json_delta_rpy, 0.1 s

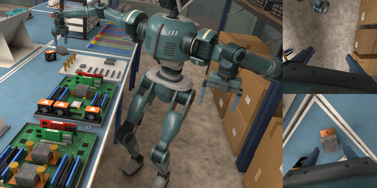R 111 -793 61, 0 -1 -100, -100 6 0, 72. L 351 408 219, 0 0 -100, -26 97 0, 110. Base. Camera 1182 567 679, -74 -44 -50, -57 81 12

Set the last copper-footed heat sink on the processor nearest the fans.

{"right": {"position": {"x": 0.0, "y": 1.3, "z": -5.0}, "rotation": {"roll": -0.1, "pitch": -0.2, "yaw": 0.0}}}
